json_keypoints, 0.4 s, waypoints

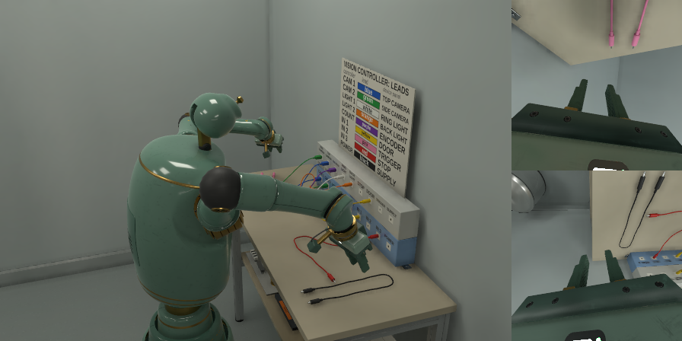R 409 -429 1017, 41 10 -90, -24 97 0, 31. L 520 578 939, 45 55 -71, -78 63 -1, 34. Base. Camera -135 -1414 1766, 25 88 -40, 96 -28 -3
{"right": {"points": [359.1, -441.1, 1125.6, 414.8, -453.2, 1017.0, 402.5, -404.1, 1017.0]}, "left": {"points": [465.7, 512.5, 1024.1, 498.8, 595.1, 939.1, 540.9, 561.0, 939.6]}, "base": [0.0, 0.0, 0.000]}

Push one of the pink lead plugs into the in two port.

{"right": {"points": [359.7, -441.1, 1125.6, 415.6, -452.8, 1017.1, 402.9, -403.8, 1017.0]}, "left": {"points": [462.5, 533.2, 931.6, 495.6, 616.0, 846.9, 537.9, 582.0, 847.5]}, "base": [0.4, 0.1, 0.000]}
